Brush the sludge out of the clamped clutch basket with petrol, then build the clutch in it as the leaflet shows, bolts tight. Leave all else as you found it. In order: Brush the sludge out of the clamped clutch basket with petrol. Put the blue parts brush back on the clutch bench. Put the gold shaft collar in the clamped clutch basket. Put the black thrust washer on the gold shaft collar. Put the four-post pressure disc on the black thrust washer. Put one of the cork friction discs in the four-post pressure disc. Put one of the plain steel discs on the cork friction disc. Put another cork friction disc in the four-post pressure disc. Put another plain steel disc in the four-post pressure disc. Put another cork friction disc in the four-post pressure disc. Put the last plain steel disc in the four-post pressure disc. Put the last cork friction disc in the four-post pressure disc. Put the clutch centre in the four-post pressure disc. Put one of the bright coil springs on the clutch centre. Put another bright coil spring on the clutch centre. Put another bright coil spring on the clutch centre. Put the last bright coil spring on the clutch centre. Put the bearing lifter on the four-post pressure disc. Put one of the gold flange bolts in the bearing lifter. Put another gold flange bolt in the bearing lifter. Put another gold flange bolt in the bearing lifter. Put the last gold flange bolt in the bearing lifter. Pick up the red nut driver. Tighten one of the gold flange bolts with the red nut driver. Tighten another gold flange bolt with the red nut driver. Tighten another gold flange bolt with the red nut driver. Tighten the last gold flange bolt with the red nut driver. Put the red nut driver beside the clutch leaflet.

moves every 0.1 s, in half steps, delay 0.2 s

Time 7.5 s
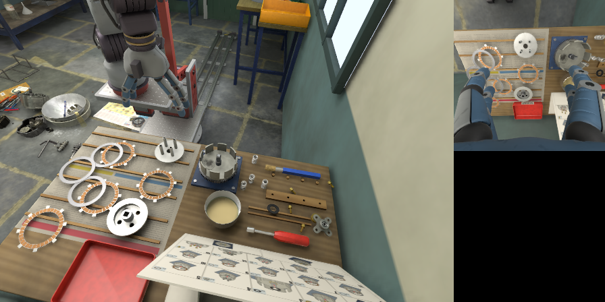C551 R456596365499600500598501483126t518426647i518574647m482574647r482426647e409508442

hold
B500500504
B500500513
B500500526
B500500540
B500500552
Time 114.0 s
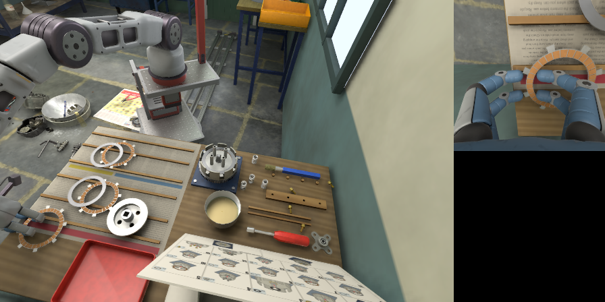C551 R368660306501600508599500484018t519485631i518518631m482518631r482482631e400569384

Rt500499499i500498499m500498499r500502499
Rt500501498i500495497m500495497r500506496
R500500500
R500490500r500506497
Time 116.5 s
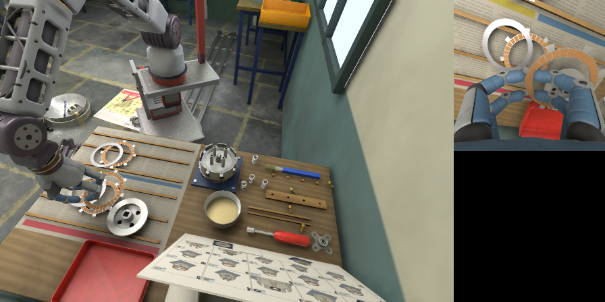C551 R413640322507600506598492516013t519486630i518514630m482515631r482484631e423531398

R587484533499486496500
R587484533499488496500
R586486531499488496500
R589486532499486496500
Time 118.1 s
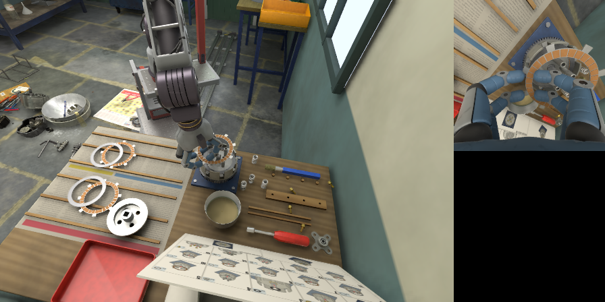C551 R486632348515599503581486557013t519486630i518514630m482515631r482484631e456513417

hold
hold
R500500500
hold
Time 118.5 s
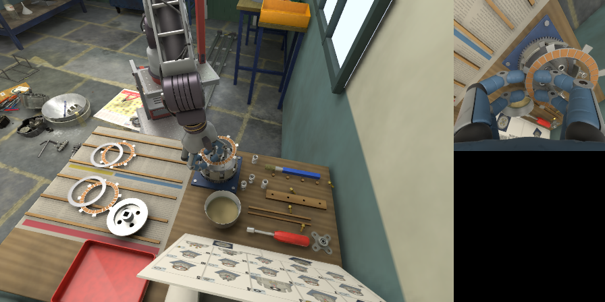C551 R489636349516599504578485561013t519486630i518514630m482515631r482484631e457514416

hold
R499514498
R501526498498500501500
R501522498
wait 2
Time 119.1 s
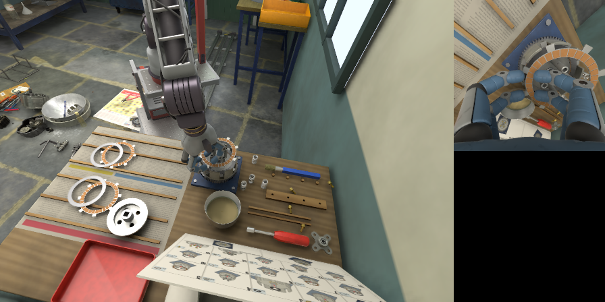C551 R489639349516599503578486561013t519486630i518514630m482515631r482484631e458516415

hold
Rt500500499i500497499m500496498r500505497
Rt500498500i500501500m500500499r500502499
Rt500496501i500504501m500503500r500498500
Rt500495501i500506501m500505500r500497500
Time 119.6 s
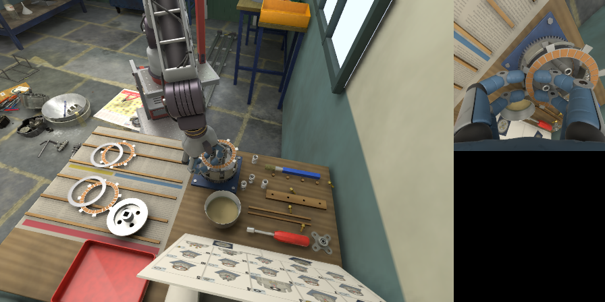C551 R489640349515599503578486561013t519486630i518514630m482515631r482484631e458516415

Ri500506501m500505500r500496500
Rm500504500
Rm500503500r500499500
hold
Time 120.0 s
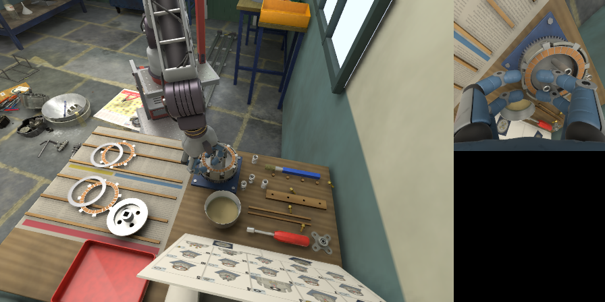C551 R489639349515599503578486561022t519481631i518519630m482518630r482481631e458516415

hold
hold
R500498500m500501501
R500496500
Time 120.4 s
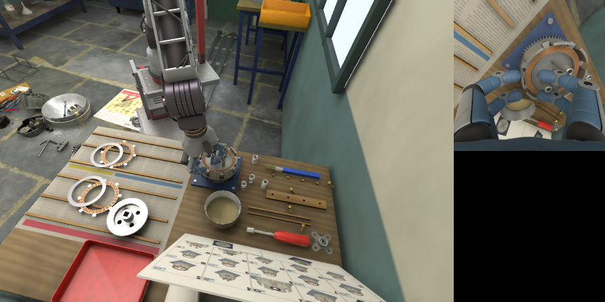C551 R489639349516599503578486561024t519480631i518520631m482520630r482480631e458516415

R500492500
R500486500
R500486500
R500490500i500499500m500499500
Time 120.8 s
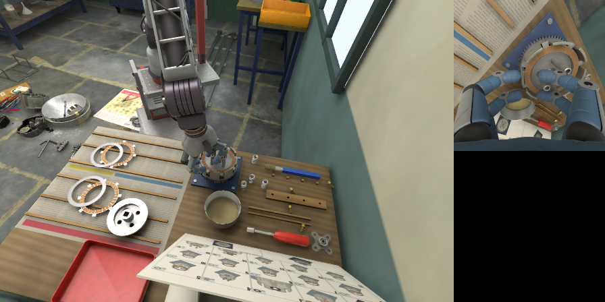C551 R489639349516599503578486561025t519480631i518520631m482521631r482480631e458516415

R500494500
hold
R500500500
hold
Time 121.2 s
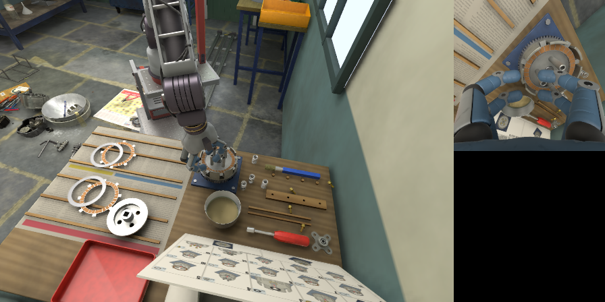C551 R489636349515599503578486561024t519480631i518520631m482521631r482480631e457515416

hold
R483490505501504502500t500503500i500497500m500496500r500504500
R462480511501506502500t500501499i500498499m500497499r500502499
R435484519501506502500t500503498i500494497m500494497r500506497
R416496525501506504500t500502500i500498500m500498500r500502500
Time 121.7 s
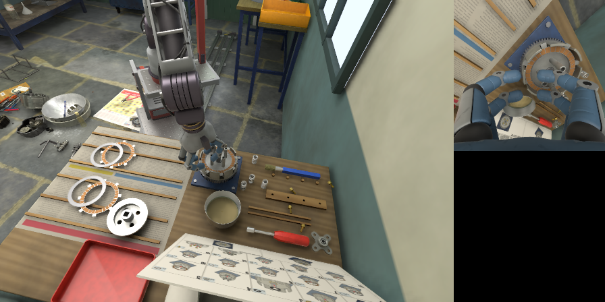C551 R487635350515599503579487560021t519481631i518519631m482519631r482482631e457514417

R407504530499508504500t500501500i500498500m500498499r500502500
R405508530499508504500t500503499i500496499m500495498r500505499
R402512529501506504500t500501501i500500501m500500501r500499501
R402516529501506504500t500501500i500497500m500497500r500503500
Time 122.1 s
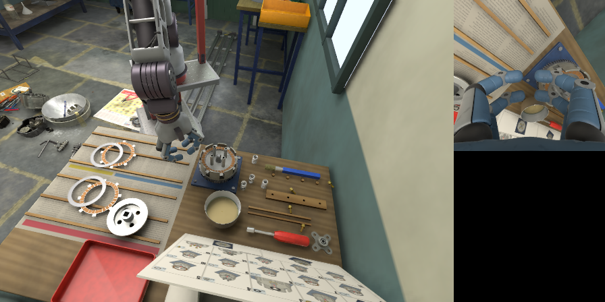C551 R469634356513599502582488556016t519483630i518516630m482516630r482485630e449509422

R405518530501506504500t500499501i500502501m500503502r500497501
R405518530501506504500i500502501
R404520528501506504500
R404522528499506504500
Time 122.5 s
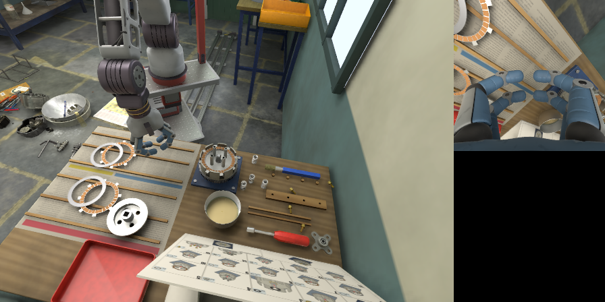C551 R448638362511599502585490552014t519484630i518514630m482514630r482486630e440507425

R406526528500506506500
R408528529502506506500
R412532528501506504500
R418536526499506504500
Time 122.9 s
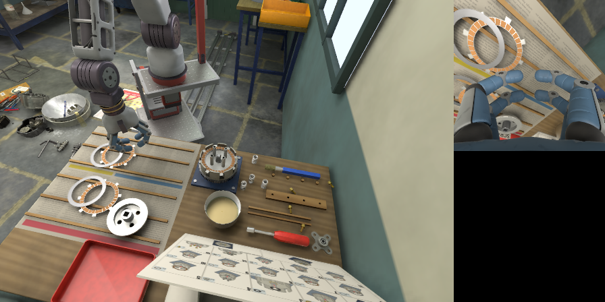C551 R427643368508600501587492548016t519484630i518516631m482516631r482484630e431506425

R441536517499506504500
R467530510501506504500
R487520504
R494510502
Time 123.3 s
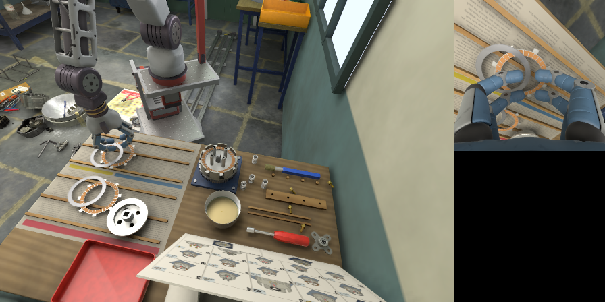C551 R412650373506600501590494544016t519484630i518516631m482516631r482484630e422509423

hold
hold
hold
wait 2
R502512499
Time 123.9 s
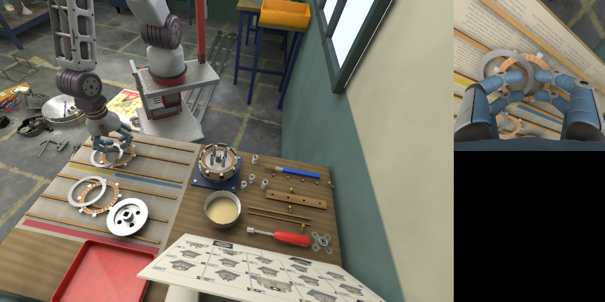C551 R411652374506600502590494543016t519484630i518516631m482516631r482484630e421510421

R504526501498498499500
R502530501
R500526500500500500500
R499516498
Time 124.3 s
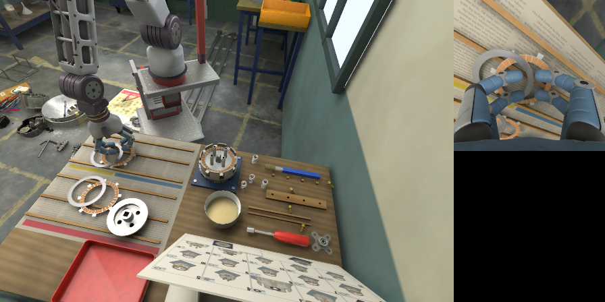C551 R412655374506600501590494544016t519484630i518516631m482516631r482484630e421511419

R500506500
hold
hold
Rt500502500i500498500m500498500r500501500
Rt500505500i500495500m500495500r500505500
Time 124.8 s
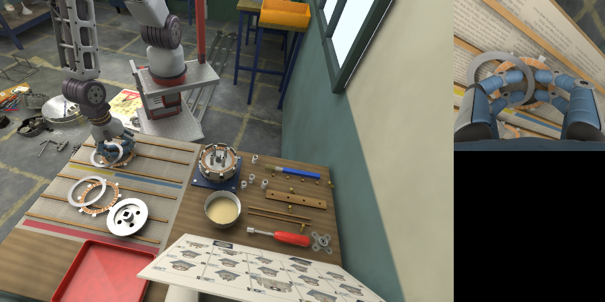C551 R412658373506600501590494544016t519484630i518516631m482516631r482484630e420514417

Rt500505500
Rt500504500i500495500m500495500r500505500
Rt500503500i500495500m500499500r500500501
Rt500498500i500498500m500500499r500499500
Rt500501498i500496497m500495497r500505497
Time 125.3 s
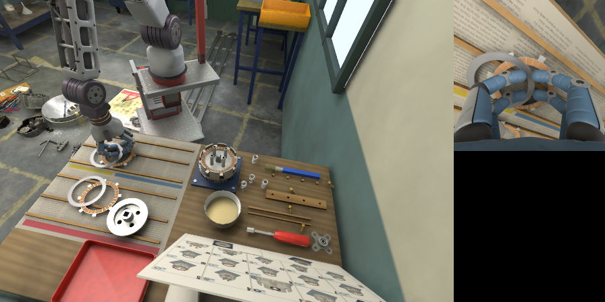C551 R412658373506600501590494544007t519489631i518511631m482513631r482487631e420513417

Rt500504497i500493495m500492496r500509495
R500498500t500507496i500491494m500489494r500512493
R500490500
R500480500t500506496
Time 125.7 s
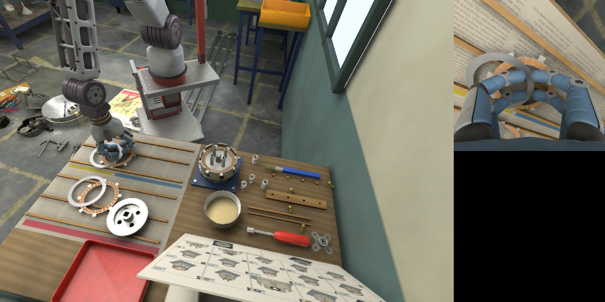C551 R412658373506600501590494544007t519488630i518510631m482512630r482487631e420513417

R500474500
R500476500
R500484500
hold
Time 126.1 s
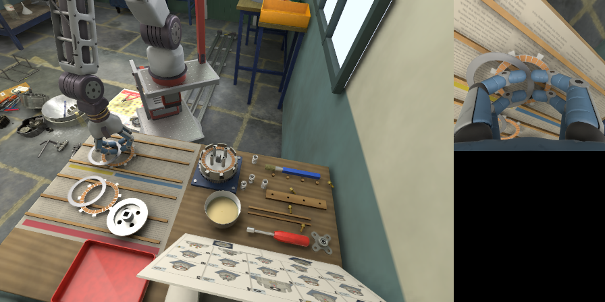C551 R412655374506600501590494544006t519488630i518510631m482512630r482487631e421511419

hold
hold
R520484498499498502500
R541470496
R563462494497496503500
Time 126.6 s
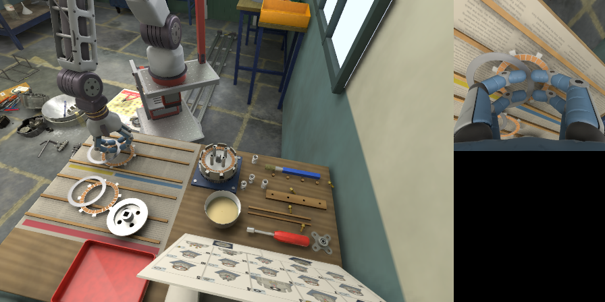C551 R412653374506600501590494544006t519488630i518510631m482512630r482487631e421510421

R579466491497496503500
R590468492499496502500
R590472492499498502500
R591472490497498503500
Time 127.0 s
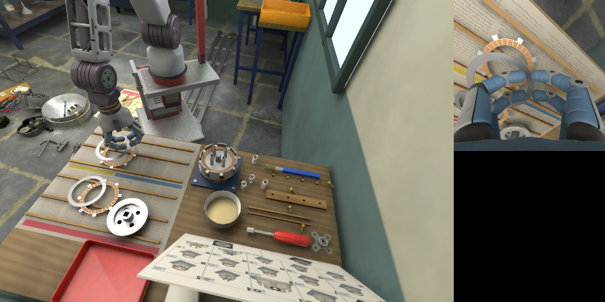C551 R422646372504600499589497546006t519488630i518510631m482512630r482487631e429506426

R591474490499496502500
R591478492499496502500
R591480492
R591478492499498502500
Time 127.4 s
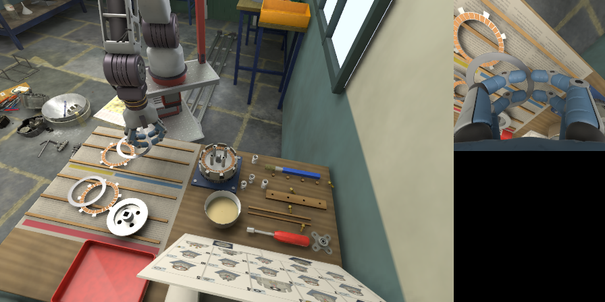C551 R444640370501600498588500548006t519488630i518510631m482512630r482487631e440504430

R591480490499496502500
R593482491499496502500
R593484491
R591484492498498501500
